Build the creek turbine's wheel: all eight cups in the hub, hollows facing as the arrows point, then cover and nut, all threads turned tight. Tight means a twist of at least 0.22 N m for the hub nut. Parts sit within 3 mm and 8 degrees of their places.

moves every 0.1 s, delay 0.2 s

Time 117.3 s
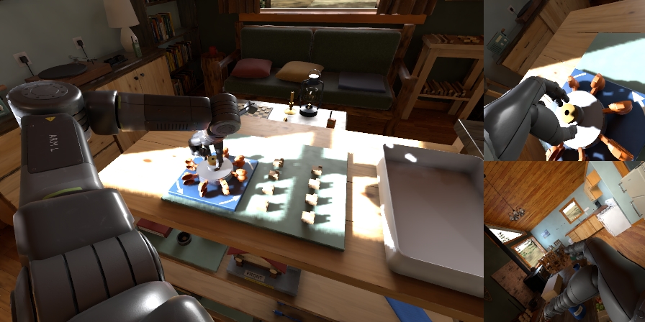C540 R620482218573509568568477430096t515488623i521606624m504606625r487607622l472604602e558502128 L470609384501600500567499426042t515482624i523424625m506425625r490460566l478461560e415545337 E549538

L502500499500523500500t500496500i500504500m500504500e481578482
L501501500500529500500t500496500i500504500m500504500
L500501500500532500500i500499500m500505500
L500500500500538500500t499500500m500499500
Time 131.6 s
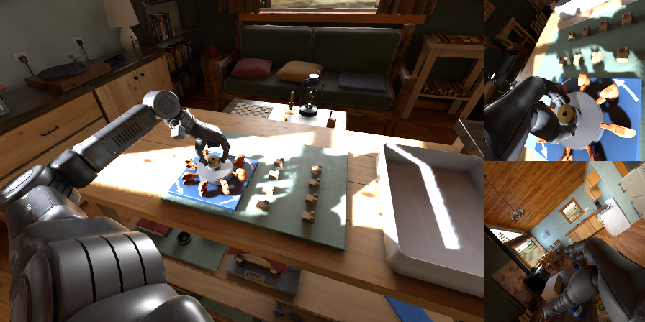C540 R620482218573509568568477430096t515488623i521606624m504606625r487607622l472604602e558502128 L470610384499600499421499439037t515479624i524427626m506427626r490460564l478460558e399578318 E549538

L502499501500449500500l501500501
L502499501500449500500
L502499500500448500500l501500501
L502499500500447500500
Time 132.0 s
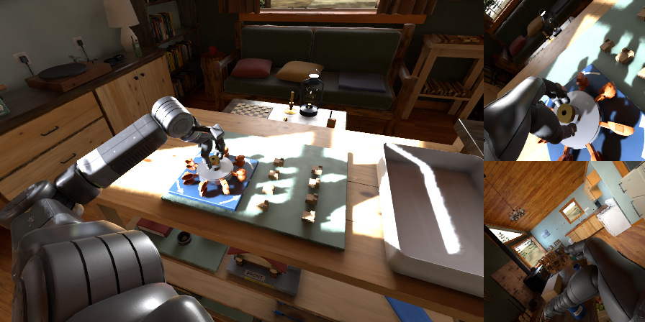C540 R620482218573509568568477430096t515488623i521606624m504606625r487607622l472604602e558501128 L471610384501600499474499404037t515479624i524427626m506427626r490460566l479460559e401582319 E549538

L501499501500462501500
L501499501500484501500
L501500500500496500500
hold
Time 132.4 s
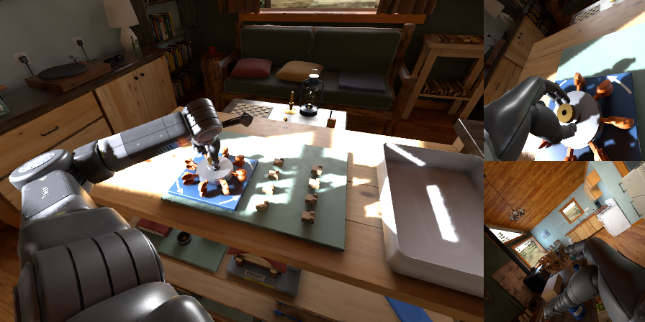C540 R620482218573509568568477430096t515488623i521606624m504606625r487607622l472604602e558501128 L471610384501600500527500404037t515479624i524427626m506427626r490460566l479461559e405572328 E549538

hold
L500499500t500501500
Lt500503500i500497500m500497500
L500500501
